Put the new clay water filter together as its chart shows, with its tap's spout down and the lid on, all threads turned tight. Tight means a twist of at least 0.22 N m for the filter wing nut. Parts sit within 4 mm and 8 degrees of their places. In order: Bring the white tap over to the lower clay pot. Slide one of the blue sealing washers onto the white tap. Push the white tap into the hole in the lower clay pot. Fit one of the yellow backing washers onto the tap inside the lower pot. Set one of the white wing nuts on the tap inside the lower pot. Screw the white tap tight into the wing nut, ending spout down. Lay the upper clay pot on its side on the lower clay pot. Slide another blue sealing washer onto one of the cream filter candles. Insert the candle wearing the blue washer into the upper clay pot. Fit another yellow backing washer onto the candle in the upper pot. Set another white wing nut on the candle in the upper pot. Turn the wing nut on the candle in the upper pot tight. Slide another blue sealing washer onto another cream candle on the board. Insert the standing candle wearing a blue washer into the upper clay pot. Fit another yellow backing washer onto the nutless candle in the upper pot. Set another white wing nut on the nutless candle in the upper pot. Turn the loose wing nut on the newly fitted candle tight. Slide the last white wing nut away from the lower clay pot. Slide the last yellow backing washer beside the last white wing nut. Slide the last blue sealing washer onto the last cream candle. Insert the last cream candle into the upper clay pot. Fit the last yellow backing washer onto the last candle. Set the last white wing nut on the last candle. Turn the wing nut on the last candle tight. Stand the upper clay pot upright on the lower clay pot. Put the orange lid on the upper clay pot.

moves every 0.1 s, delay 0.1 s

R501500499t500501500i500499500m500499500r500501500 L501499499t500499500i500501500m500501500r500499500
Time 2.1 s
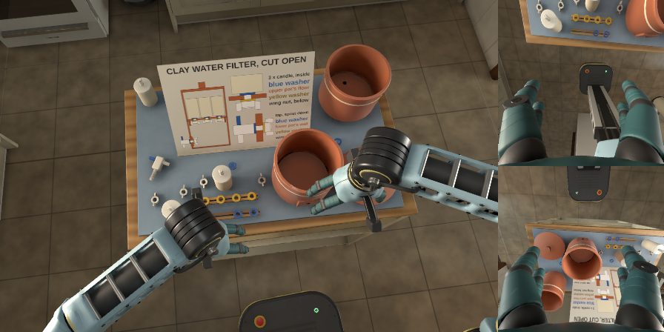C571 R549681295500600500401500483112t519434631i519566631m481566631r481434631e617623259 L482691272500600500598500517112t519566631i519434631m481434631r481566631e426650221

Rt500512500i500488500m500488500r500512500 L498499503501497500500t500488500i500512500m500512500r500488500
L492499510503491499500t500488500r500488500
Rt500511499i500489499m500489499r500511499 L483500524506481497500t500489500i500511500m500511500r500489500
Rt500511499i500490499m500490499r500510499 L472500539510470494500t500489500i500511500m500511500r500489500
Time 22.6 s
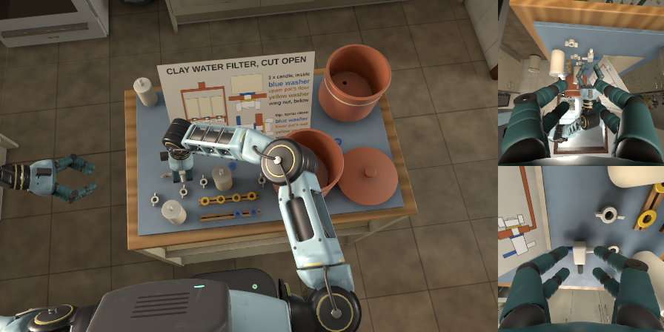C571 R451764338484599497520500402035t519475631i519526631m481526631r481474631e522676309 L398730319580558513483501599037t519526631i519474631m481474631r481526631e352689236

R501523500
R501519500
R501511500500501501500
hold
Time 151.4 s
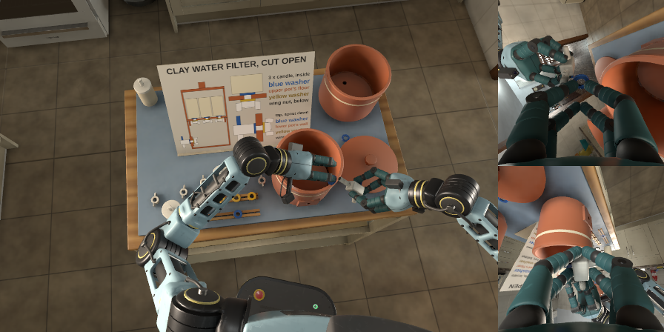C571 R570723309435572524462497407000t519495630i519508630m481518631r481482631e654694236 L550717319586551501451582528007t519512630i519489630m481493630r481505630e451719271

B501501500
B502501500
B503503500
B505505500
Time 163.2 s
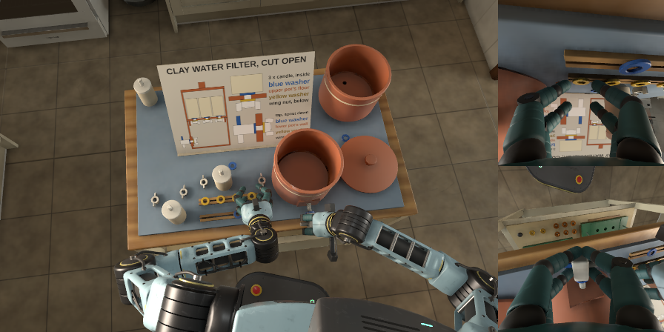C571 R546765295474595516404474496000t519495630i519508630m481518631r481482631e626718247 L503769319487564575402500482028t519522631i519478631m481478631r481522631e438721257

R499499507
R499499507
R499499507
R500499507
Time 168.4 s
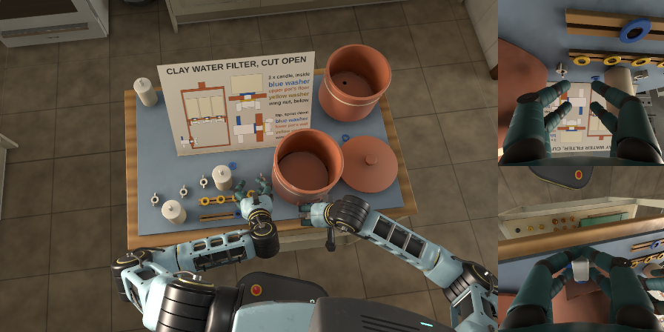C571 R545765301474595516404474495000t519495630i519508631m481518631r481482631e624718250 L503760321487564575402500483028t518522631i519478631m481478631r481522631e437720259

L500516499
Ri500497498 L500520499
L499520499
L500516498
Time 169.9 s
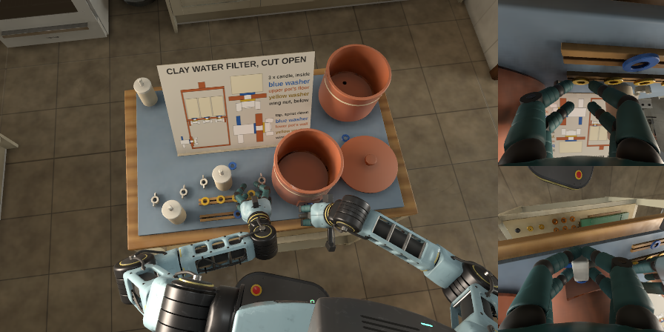C571 R545765301474595516404474495000t519495630i519508630m481518631r481482631e624718250 L503769321487564575402500483020t518517631i519481631m481483631r481517631e438721258

Lt501495500m500505500r500495500
Lt501500500i500499500m500505500r500495500
Lm500505500r500495500
Lm500505500r500495500
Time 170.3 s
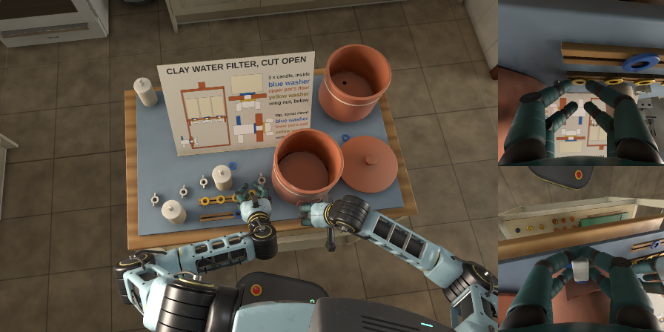C571 R545765301474595516404474495000t519495630i519508631m481518631r481482631e624718250 L503769321487564575402500483018t518514631i519480631m481488631r481512631e438721258

Lt500501500m500505500r500495500
Lm500505500r500495500
Lt500495498i500509497m500506497r500494497
Lt500493498i500510497m500507496r500492496
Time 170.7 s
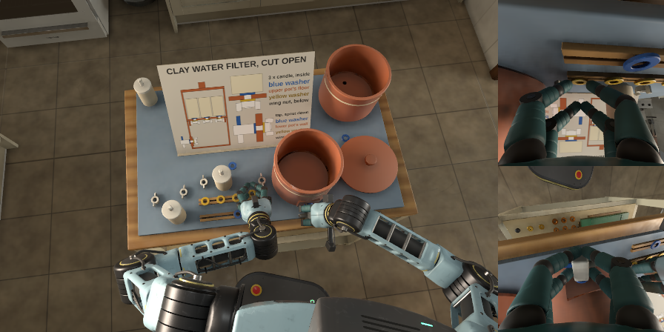C571 R545765301474595516404474495000t519495630i519508631m481518631r481482631e624718250 L503769321487564575402500483018t518514631i519480631m481493632r481507632e438721258

Lm500507496
L500499499i500510497m500507496
L500498499
L500494499t500496499i500508498m500509496r500491496
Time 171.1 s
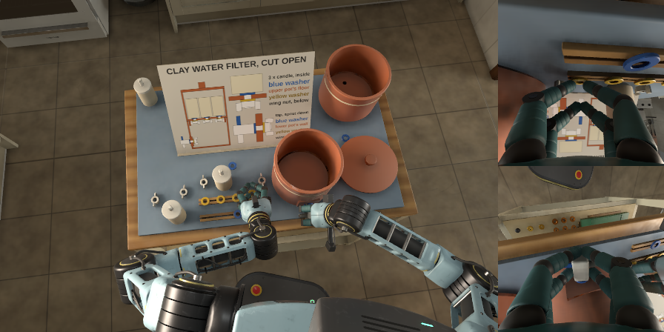C571 R545764301474595516404474495000t519495630i519508631m481518631r481482631e624718250 L503769321487564575402500483009t518510630i519485630m481494630r481506631e438721258

L500487499499500499500t500495498i500509497m500510496r500490495
L498476499494499495500t500494498i500509497m500511495r500489495
L495463497486496490500
L492452495476493483500t500496499i500505498m500514494r500487494
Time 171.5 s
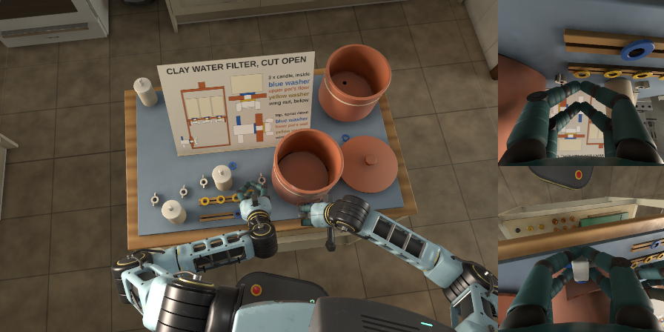C571 R545765301474595516404474495000t519495630i519508631m481518631r481482631e624718250 L503764321488567573402502482000t518506629i519492628m481494630r481506631e437720258

L492452494473493482500t500500503i500498503m500502501r500499501
L495466495480495486500
Lt500499501i500500502r500498500
Li500503501
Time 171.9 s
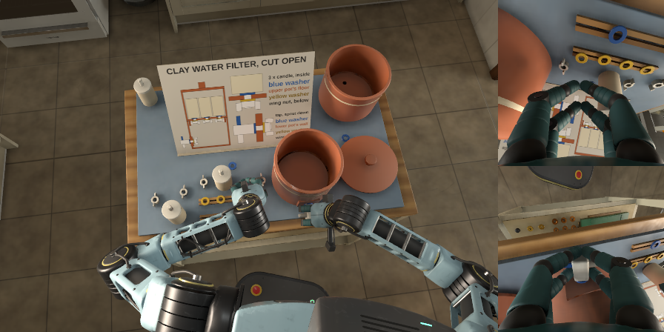C571 R545765301474595516404474495000t519495630i519508631m481518631r481482631e624718250 L500752319497585553405513473000t518506631i519490631m481493632r481507632e432715261

L500497498499500500500i500504500
Li500505500
L500499499t500497499i500505498m500508497r500492497
hold
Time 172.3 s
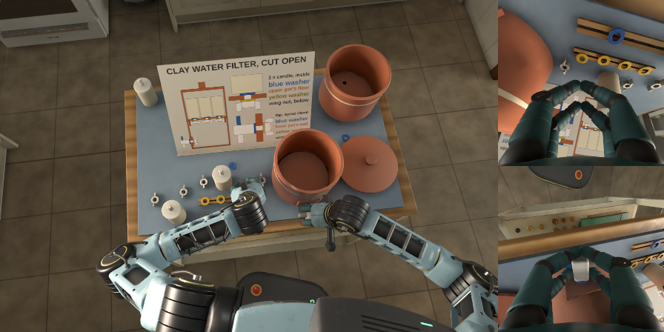C571 R545765301474595516404474495000t519495630i519508631m481518631r481482631e624718250 L500751319498586552405514473000t518506631i519493632m481494632r481507632e432715261

L501501499501500501500m500507497r500493497
L502505500505501503500t500503499i500498499m500499498r500500498
L503511502510503507500t500512500i500490500m500490499r500510499
L505520504518505512500t500516500i500486500m500485499r500515499
L507524506522506515500m500486500
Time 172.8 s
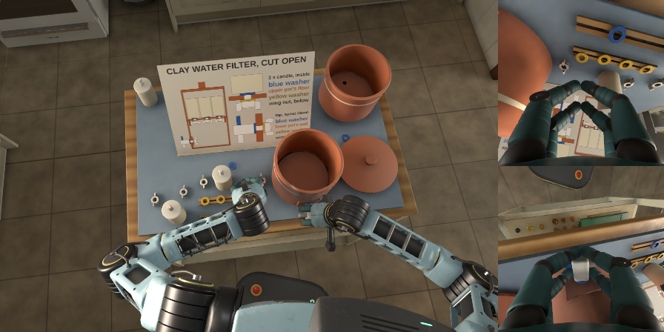C571 R545765301474595516404474496000t519495630i519508631m481518631r481482631e624718250 L501752319496583555404512474004t518510631i519490631m481492631r481508631e432716261

L507523504521506514500
L506517503517505511500m500496500
L504510500511503507500
Lr500501500
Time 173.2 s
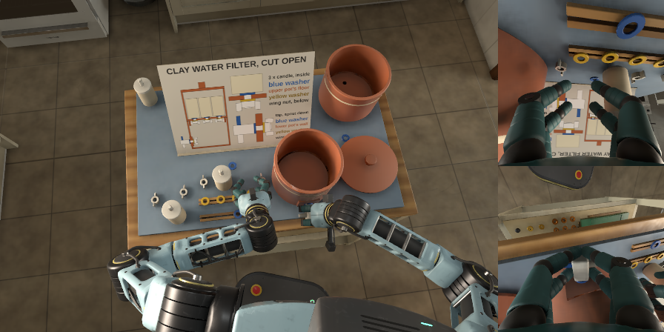C571 R545765301474595516404474496000t519495630i519508631m481518631r481482631e624718250 L502759322488568572402502482027t518522631i519479631m481478631r481521631e436719260

Ri500497498 L501501499
hold
hold
Ri500497499 L500504499
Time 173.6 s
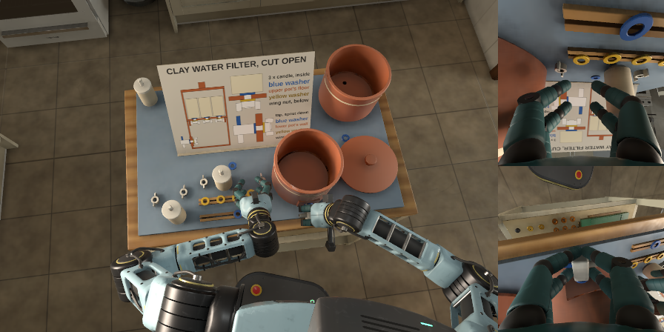C571 R545765301474595516404474495000t519495630i519508630m481518631r481482631e624718250 L503760322487564576401500483028t518522631i519478631m481478631r481522631e437720259

L500509499
L500516499
L500521499
L500521499499500500500
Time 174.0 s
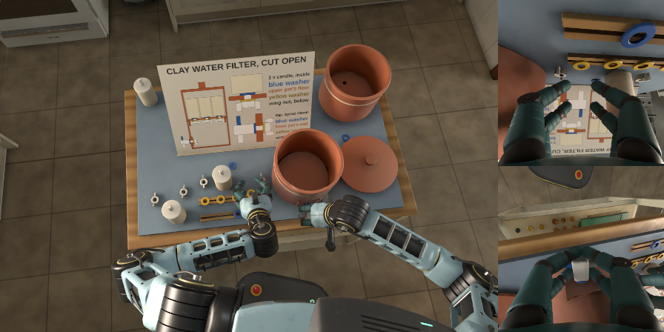C571 R545765301474595516404474495000t519495630i519508630m481518631r481482631e624718250 L503764322487564576401500483028t518522631i519478631m481478631r481522631e437720259

L500517499
L500510499
hold
hold
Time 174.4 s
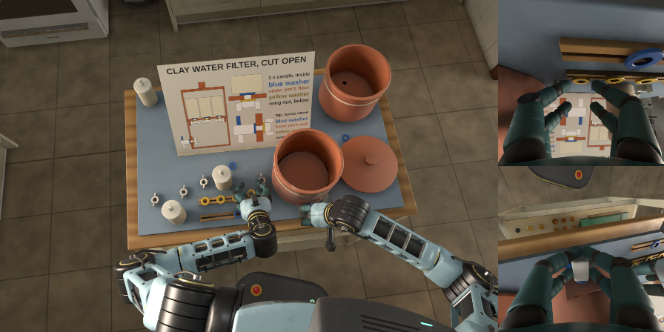C571 R545765301474595516404474495000t519495630i519508630m481518631r481482631e624718250 L502769322487565575401500483028t518522631i519478631m481478631r481522631e438721258

hold
Ri500496499 Lt501495500i500505500m500505500r500495500
hold
Li500505500m500505500r500495500
Lt500495500i500505500m500505500r500495500
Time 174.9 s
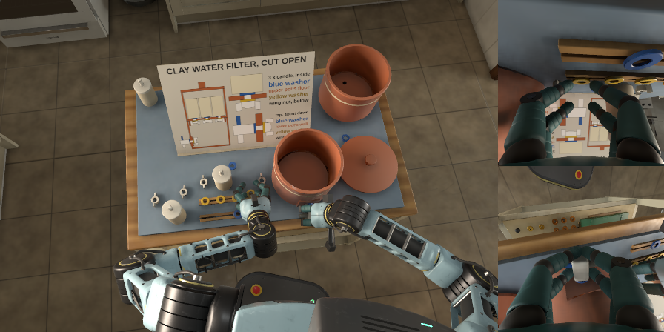C571 R545764301474595516404474495000t519495630i519508631m481518631r481482631e624718250 L502769322487565575401500483021t518519631i519482631m481482631r481518631e438721258

Lt500495500i500505500m500505500r500495500
Lt500497500i500501500m500505500r500495500
Lt501500500m500505500r500495500
Li500500499m500505500r500495500
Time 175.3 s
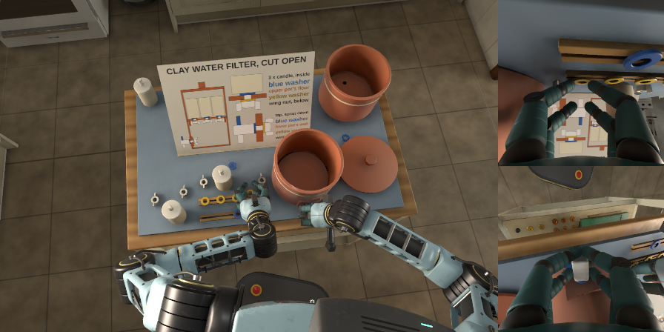C571 R545765301474595516404474495000t519495630i519508631m481518631r481482631e624718250 L502769322487565575401499483017t518517632i519484632m481487631r481513631e438721258

Lm500505500r500495500
Lm500505500r500495500
Lm500505500r500495500
Lt500496499i500504499m500503499r500497499
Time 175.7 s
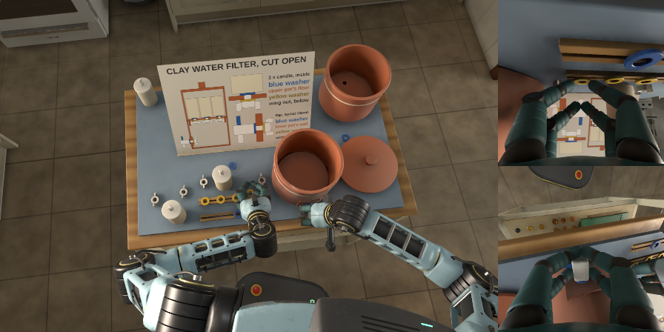C571 R545765301474595516404474495000t519495630i519508631m481518631r481482631e624718250 L502769322487565575401499483018t518518632i519483631m481493631r481507631e438721258

Lt500493497i500509497m500507496r500493496
hold
Lt500494498m500507496
Li500508498m500508497r500493497
Lt501495499m500508496r500492496
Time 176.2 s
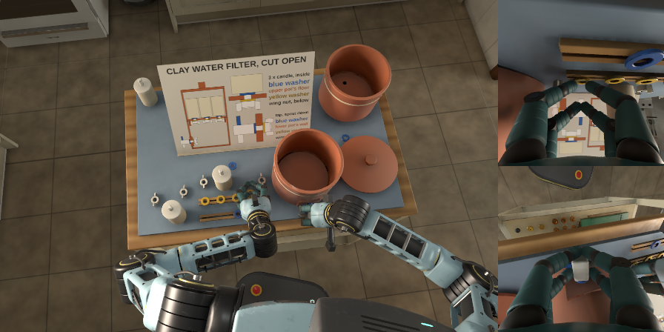C571 R545765301474595516404474495000t519495630i519508631m481518631r481482631e624718250 L503769322487565575401500483009t518513630i519488629m481494630r481506630e438721258

hold
Li500505498
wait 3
Ri500497498 L500499500
L500498500
L500496500
Ri500497499 L500494499
L500492499t500498499i500503499m500505498r500495498
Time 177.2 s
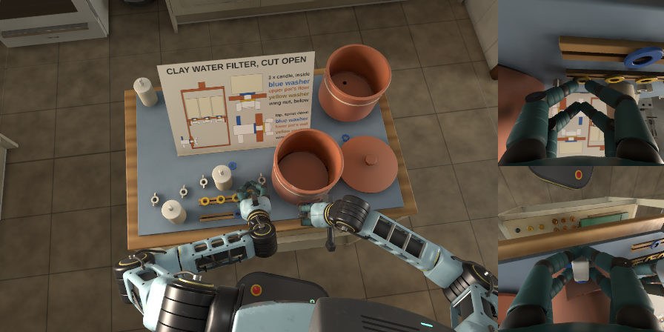C571 R545765301474595516404474496000t519495630i519508630m481518631r481482631e624718250 L502768322487565575401500483008t519512630i519489629m481494630r481506630e438721258

L500492499t499500500i500501500m500503499r500497499
L500492499
hold
Lt500499500m500504499
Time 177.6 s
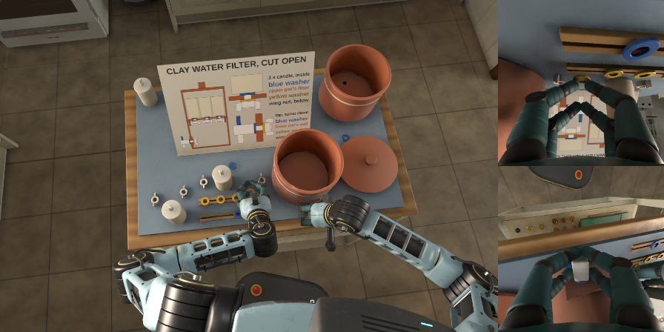C571 R545764301474595516404474495000t519495630i519508630m481518631r481482631e624718250 L502766322487565575401500483007t518512630i519489630m481493631r481506630e437721258

hold
hold
hold
L499493498496499497500
L497484497491497492500m500504498
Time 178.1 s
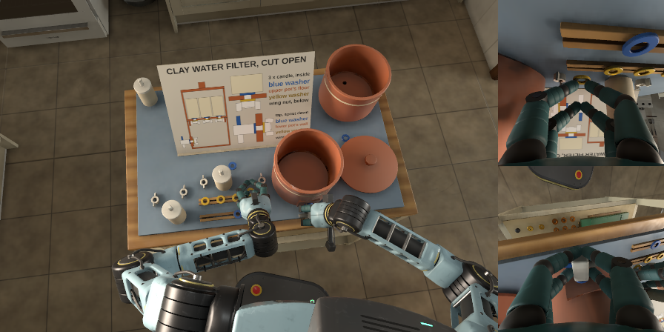C571 R545765301474595516404474495000t519495630i519508630m481518631r481482631e624718250 L502765322487565575401500483007t518512630i519489630m481494631r481506631e437720258

L494469495481495486500
L492456493472492480500
L490445491464490476500m500505498r500495498
L490439490460489475500t500498500i500503499m500506498r500494498e489482520
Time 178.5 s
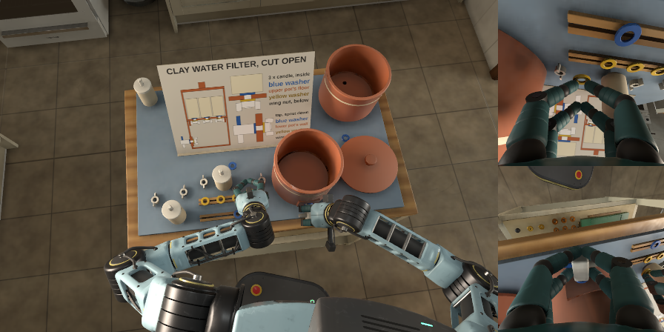C571 R545765301474595516404474495000t519495630i519508630m481518631r481482631e624718250 L501758321492578563403509477007t518512630i519489630m481494631r481507631e434717260

L490435489457488476500t500498499i500504499m500507497r500493497e496484527
L490434489455487478500t500497499i500504499m500508497r500492497e497477536
Ri500496498 L492443490460488483500t500498501i500501502m500502500r500498500e497474536
L495461493473492489500i500500502e497479526
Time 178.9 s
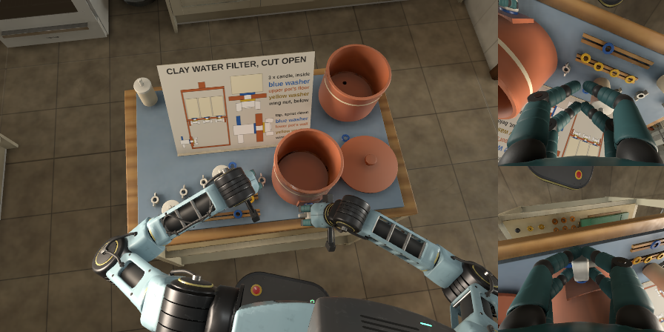C571 R545765301474595516404474495000t519495630i519508630m481518631r481482631e624718250 L498740317510597522411519458001t518510629i519492629m481494631r481506631e431711267

Ri500496499 L497480496t500498501i500501502
Lt500496501i500503501r500497500
Lt500496500
Lt500498499i500505498m500507498r500493498
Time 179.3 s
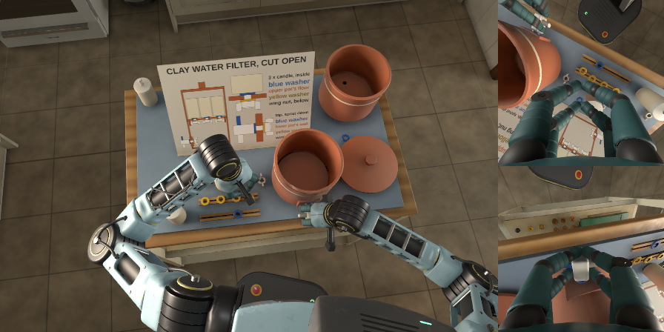C571 R545765301474595516404474495000t519495630i519508631m481518631r481482631e624718250 L496730315518598500416516448000t518507631i519493631m481493632r481507632e429706273

Lt500497498i500507497m500508497r500492497
L502499498501501500500i500506497m500507497r500494497
L505499494502506500500t500504500i500497499m500498499r500502499e496494502
L510499487504513499500t500515500i500485500m500485499r500515499e491486503
L517500478506523499500t500517500i500479500m500479499r500521499e489481505
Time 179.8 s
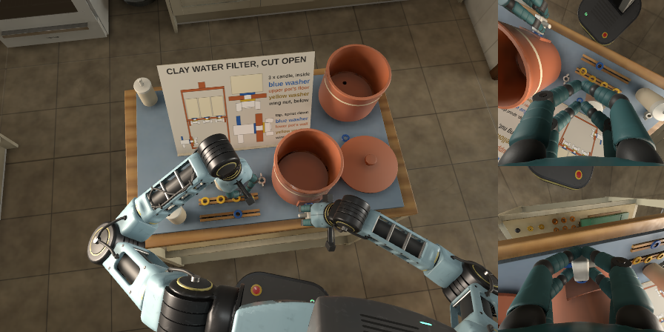C571 R545765301474595516404474496000t519495630i519508631m481518631r481482631e624718250 L497730315518598501416516449000t518507631i519494631m481493632r481507632e429705273

L523501471509532499500t500516500i500482500e493486504
L526505470511540499500
L524511475512544498500
L517522488513546499500m500498500r500502500
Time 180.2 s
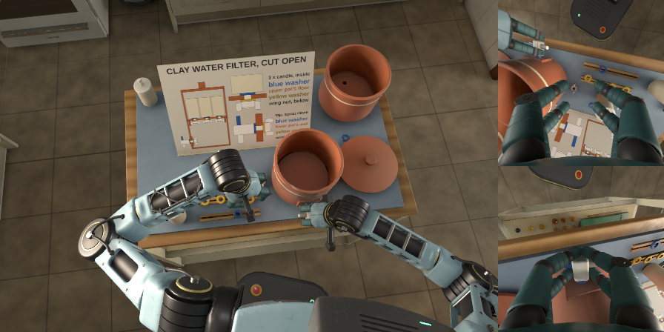C571 R545764301474595516403474496000t519495630i519508631m481518631r481482631e624718250 L503731307520598503404520478037t518527631i519474631m481474631r481526631e427701275

L510532501513547499500
L503540513514547500500
L499544520515547500500
L496547524516547501500
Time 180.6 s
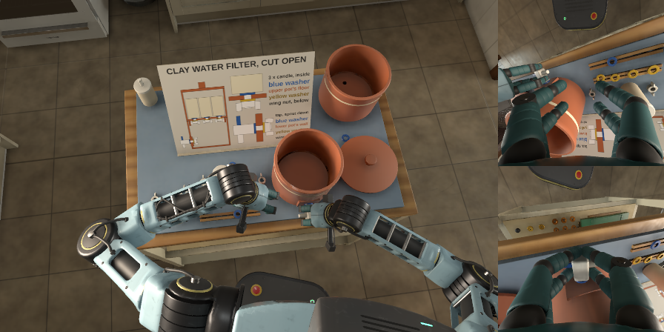C571 R545765301474595516404474495000t519495630i519508631m481518631r481482631e624718250 L507739306523597506407520531040t518528631i519472631m481472631r481528631e426701273

L495547524516546501500
L495545524516543502500
L496540521515539502500
L497531516512530502500
